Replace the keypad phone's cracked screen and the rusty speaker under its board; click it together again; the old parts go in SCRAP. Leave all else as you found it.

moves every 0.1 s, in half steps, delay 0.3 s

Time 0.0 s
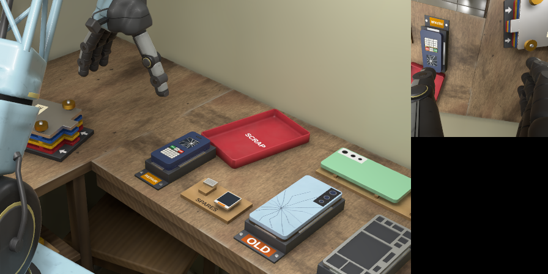C532 R466662566501600500418500557152t500408676i530590678m500590678r470590678e464526471

hold
R506502496t500503500i500497500m500497500r500497500
R513504490t500507500i500493500m500493500r500493500
R519506486500502500500t500510500i500490500m500490500r500490500
R519506484t500510500i500489500m500489500r500489500
R519508486500502500500t500509499i500490499m500490499r500490499
R519508486500504500500t500508499i500490499m500490499r500490499
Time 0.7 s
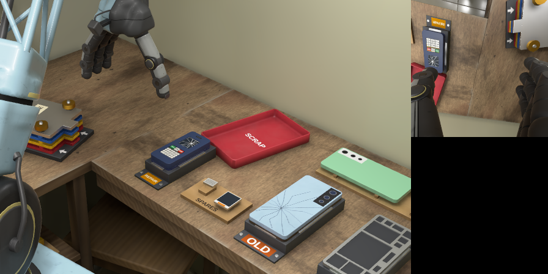C532 R469663564501600500418500557146t500414677i530583679m500583679r470583679e465526470

R519508486t500507500i500490500m500490500r500490500
R519506486500504500500t500506500i500489500m500489500r500489500
R519506484t500507500i500489500m500489500r500489500
R519508484500504500500t500508500i500488500m500488500r500488500
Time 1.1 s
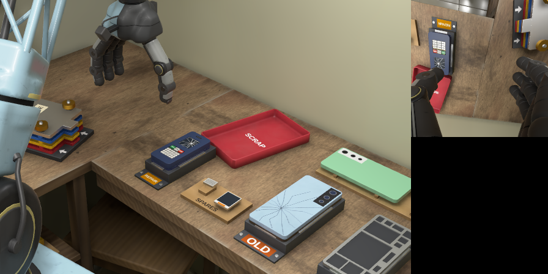C532 R473665561501600500419500559123t500424676i530570678m500570678r470570678e466525469

R519508486t500509499i500488500m500488500r500488500
R519506486500504500500t500509499i500488500m500488500r500488500
R517506485500504500500t500509500i500488500m500488500r500488500
R519506486500504500500t500510500i500488500m500488500r500488500
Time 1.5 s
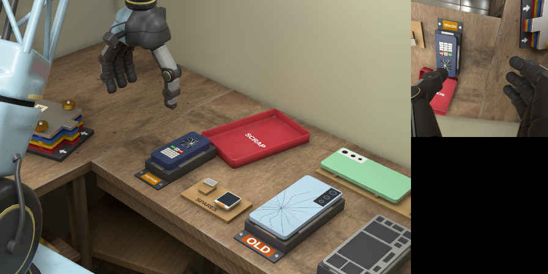C532 R476666559501600500421500561104t500431676i530558678m500558678r470558678e468525468

R519508486500504500500t500510500i500495500m500495500r500495500
R519508486500504500500t500511500i500495500m500495500r500495500
R519506486500504500500t500510500i500497500m500497500r500497500
R519506486500504500500t500511500
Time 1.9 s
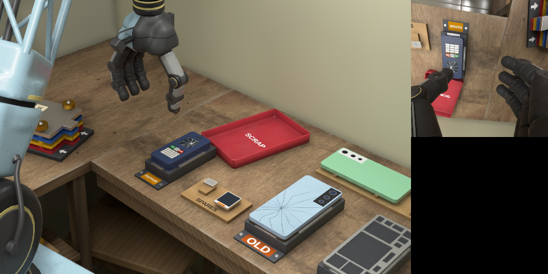C532 R481668555501600500423500563078t500442676i530544678m500544678r470544678e470525466

R519506484500504500500t500504500i500497500m500497500r500497500
R519508484500504500500t500518497i500489498m500489498r500489498
R519508486t500501500i500499500m500499500r500499500
R519508486499502502500t500503500i500501500m500501500r500501500
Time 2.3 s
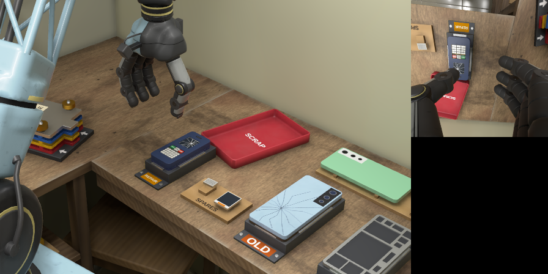C532 R485669552500600500425500566064t500453676i530541678m500541678r470541678e471524465

R519506486499504502500t500497501i500505501m500505501r500505501
R519508486500504500500
R519510486
R516512487500502500500i500501500m500501500r500501500
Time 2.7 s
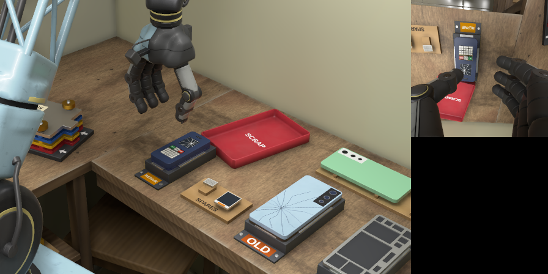C532 R489671549500600500426500568058t500458676i530539678m500539678r470539678e473524464

R516514487
R515516489500502500500
R512518492
R507520494500502500500
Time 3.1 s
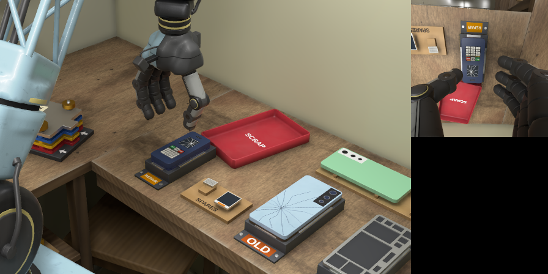C532 R493674546500600500427500569060t500457676i530540678m500540678r470540678e475525464

R503518497
R501510498
hold
hold
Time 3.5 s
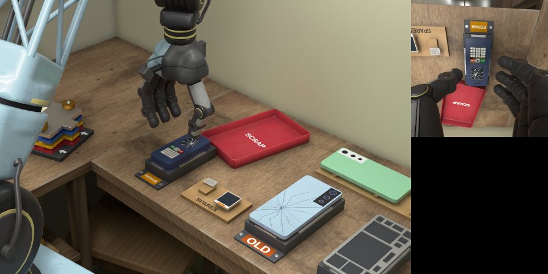C532 R494678545500600500428500570060t500457676i530540678m500540678r470540678e477526465

R500500500
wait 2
R500504500
R503530499502498501500t500498500i500502500m500502500r500502500
R506554500
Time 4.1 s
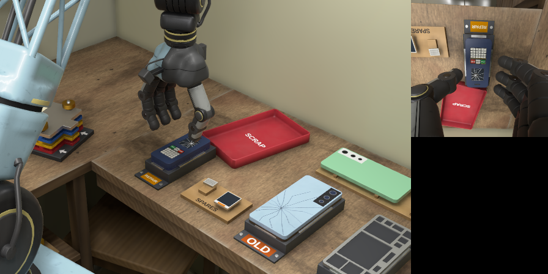C532 R494678545500600500428500570060t500457676i530540678m500540678r470540678e477526465

R506554500501498503500
R502536501
R501522498
R498516499
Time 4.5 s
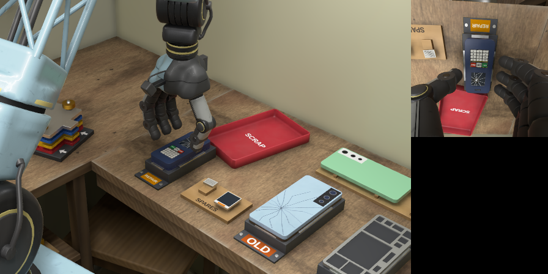C532 R495686545499600501427499569062t500456676i530542678m500542678r470542678e479529468

R500510500
R500504500
hold
hold
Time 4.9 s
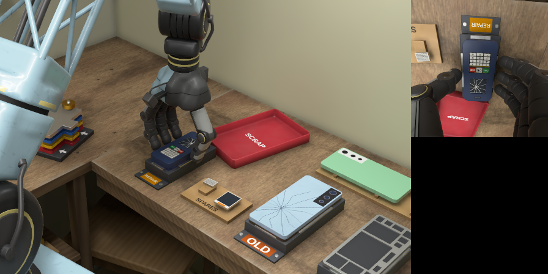C532 R495691545498600501427498568063t500456676i530542678m500542678r470542678e481533471

R499500497t500503500i500497500m500497500r500497500
Rt500505500i500495500m500495500r500495500
hold
Rt500505500i500495500m500495500r500495500
Rt500500499i500495500m500495500r500495500
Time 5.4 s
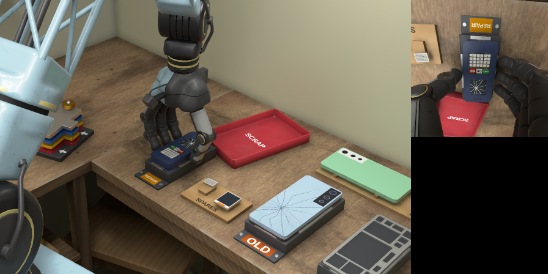C532 R495691545498600501427498568059t500457676i530540678m500540678r470540678e481533471

Rt500499500i500495500m500495500r500495500
Rt500508498i500497499m500497499r500497499
R500498500t500526493i500489497m500489497r500489497
R501496498t500541486i500482495m500482495r500482495
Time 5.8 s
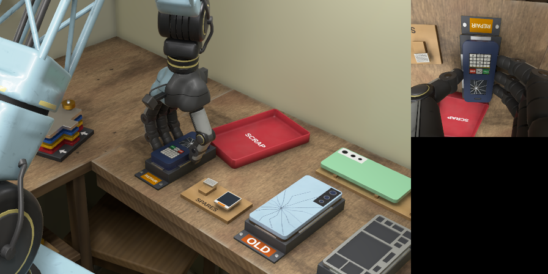C532 R495691545498600501427498568054t500458676i530536678m500536678r470536678e481533471

R500492500t500543483i500479494m500479494r500479494
R500490500i500477494m500477494r500477494
R500488500t500542483
R500486500
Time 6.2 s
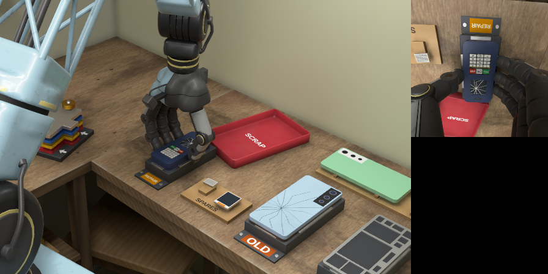C532 R495691545498600501427498569049t500462675i530535678m500535678r470535678e481533471

R500490500
R499494502
R500490500
R498488499
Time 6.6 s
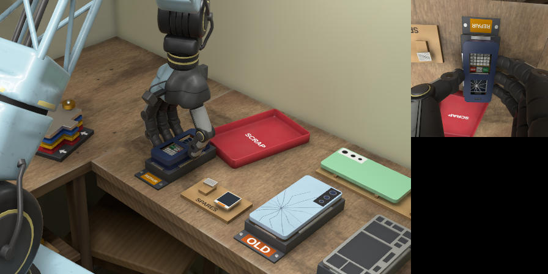C532 R495689545498600501427498568049t500463675i530535678m500535678r470535678e481532470

R500486500
R500480500
R501478498
R499484497
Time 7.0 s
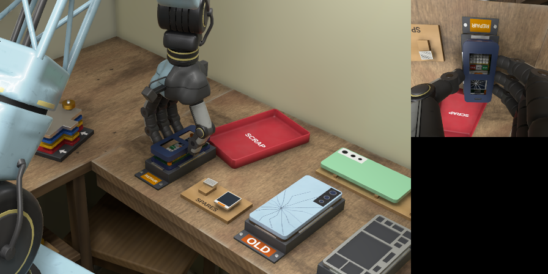C532 R495686545498600501427498569049t500463675i530535678m500535678r470535678e480530469

R500494500
hold
hold
R510500523t500539484i500478494m500478494r500478494
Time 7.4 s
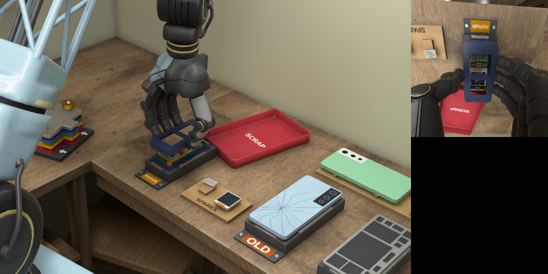C532 R495683545498600501427498569049t500463675i530535678m500535678r470535678e479529467

R519500549t500534488i500481495m500481495r500481495
R526502573t500529491i500484496m500484496r500484496
R532500586t500523493i500487497m500487497r500487497
R534500591501500498500t500518496i500490498m500490498r500490498
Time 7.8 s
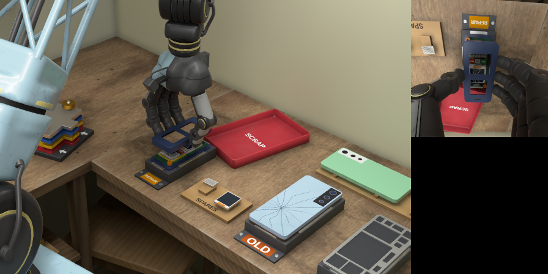C532 R496683548498600501427498569049t500463675i530535678m500535678r470535678e480530468

R535502594t500512498i500493499m500493499r500493499
R535500594501500498500t500510498i500494499m500494499r500494499
R536500592t500510498i500495499m500495499r500495499
R536504592501500498500t500509498
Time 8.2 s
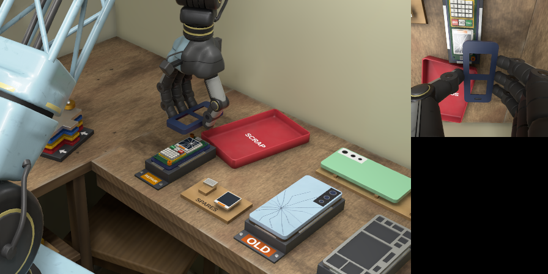C532 R504683569499600500427499569051t500461676i530535678m500535678r470535678e484542480

R533510589i500496499m500496499r500496499
R527536567501500498500t500508499
R518560542
R507564520t500507499
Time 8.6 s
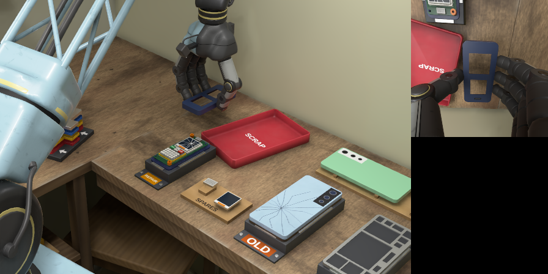C532 R511684589499600500427500569051t500461676i530536678m500536678r470536678e487558492

R501550507
R501528498r500496500
R501514498
hold
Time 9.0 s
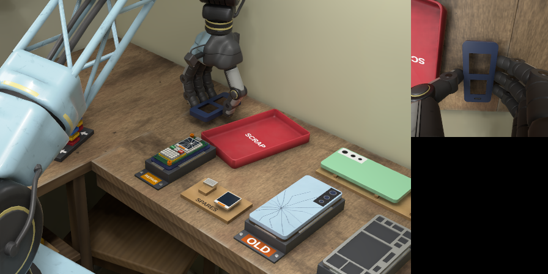C532 R513696595500600499427500569052t500460676i530536678m500536678r470536678e488569498

Rm500497500
R501506498i500497500
hold
Rt500505499r500498500
Rt500502500i500499500m500499500r500499500
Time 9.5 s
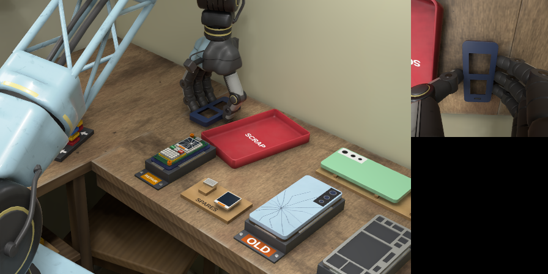C532 R513697595500600500427500569052t500460676i530536678m500536678r470535678e488569498

Rt500499500i500500499m500501500r500501500
Ri500501500
Rt500499500i500501500m500501500r500501500
R501504498t500498500i500501500m500502500r500502500
Rt500496500i500503500m500504500r500504500
Rt500495500i500504500m500505500r500505500
Rt500495500m500505500r500505500
Ri500503500m500504500
Rt500496500m500503500r500503500
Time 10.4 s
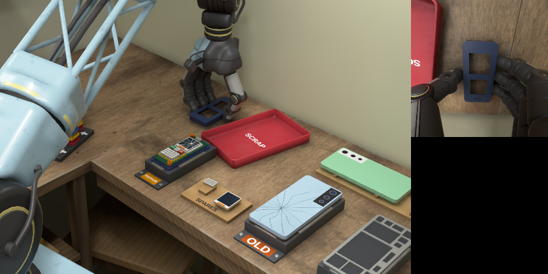C532 R513697595500600500427500569056t500458676i530538678m500538678r470538678e488569498

Ri500502500
Rt500498501
hold
Rt500503500i500499500m500499500r500499500
Rt500506499i500497500m500497500r500497500
R501494498t500504499i500499500m500499500r500499500
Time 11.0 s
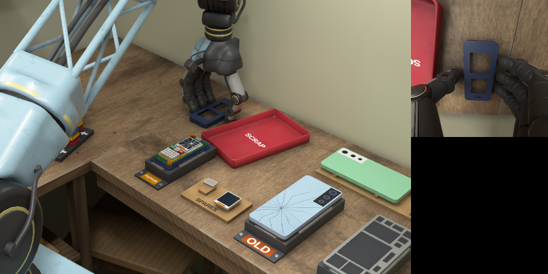C532 R513697595500600500427500569064t500454675i530541678m500542678r470541678e488569498

R501482498t500499500i500502500m500502500r500502500
R500464500t500495500i500505500m500505500r500505500
R498454499i500505500
R500454500
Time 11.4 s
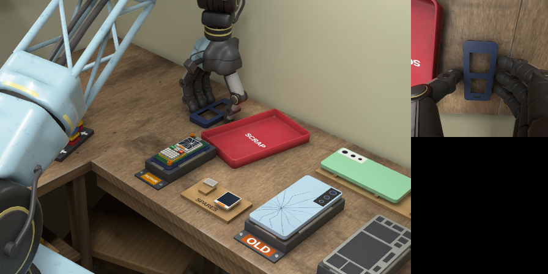C532 R513696595500600500427500569060t500458675i530540678m500541678r470540678e488568498

R500460500
R500478500
hold
R500500500
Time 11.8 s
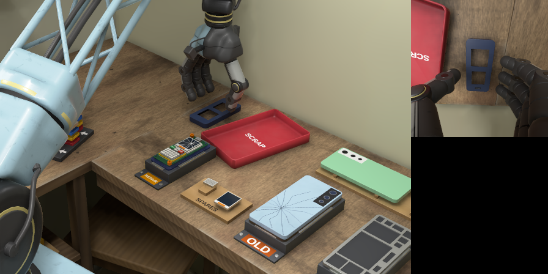C532 R513688595500600500427500569068t500453675i530545678m500545678r470545678e488565496

hold
Rt500499501i500501500r500501501
Rt500493503i500513502m500507502r500513502
Rt500478505i500535501m500521504r500535501
Rt500465503i500558492m500535502r500555494
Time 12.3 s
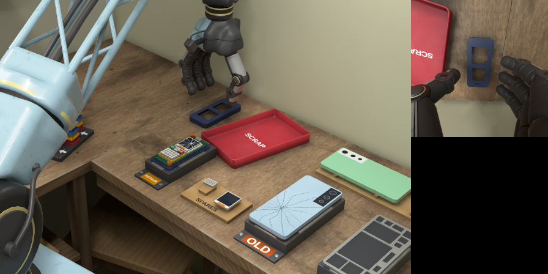C532 R513685595500600500427500569069t500453675i530545678m500545678r470545678e487563495

Rt500462498i500555486m500537498r500557484
Rt500474496i500540483m500526496r500541482
Rt500484496i500520488m500513497r500519489
Rt500493498i500514490r500513490
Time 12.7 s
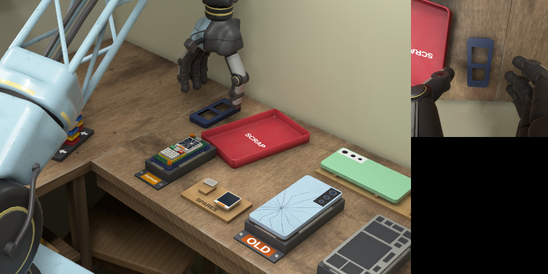C532 R513685595500600500427500569120t500428680i530589677m500572682r470588678e487563495

Ri500510492r500510492
R501498498t500501499m500498500
R499494493t500505500m500494500r500504497
R496490488t500508500m500491500
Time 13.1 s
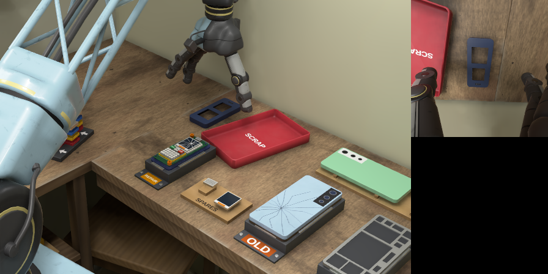C532 R513685595500600500427500569152t500408676i530621661m500591678r470619662e487563495

R493490484t500510500m500490500
R494494483t500511500m500490500
R495496481t500509500m500490500
R493498480t500507499m500489499
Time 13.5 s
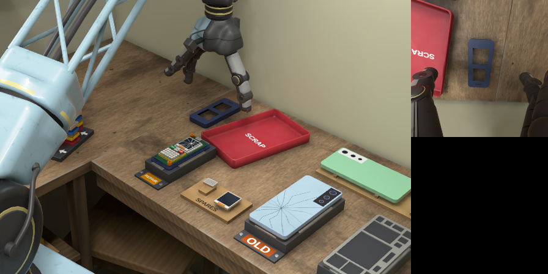C532 R513684593500600500427500569146t500414676i530621661m500583678r470625657e487560493

R493498480t500506499m500489499
R493500480t500506499m500489500
R495500481t500507499m500489500
R495498481t500508500m500489501
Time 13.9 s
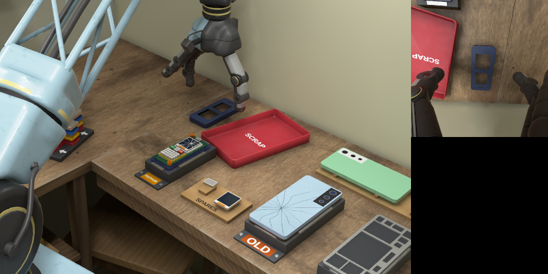C532 R512683590500600500427500569125t500424677i530621661m500572678r470625657e487557492

R494500478t500508500m500488500
R494500478t500509500m500488500
R493498480t500509500m500488495
R493498480t500509500m500489490
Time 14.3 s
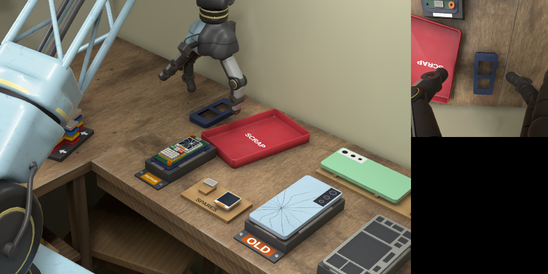C532 R510683585500600500427500569101t500432676i530621661m500557678r470625657e486553489

R493500480t500509500m500489485
R495500481t500510500m500490486
R493500480t500510499m500490491
R493498480t500510494m500495496
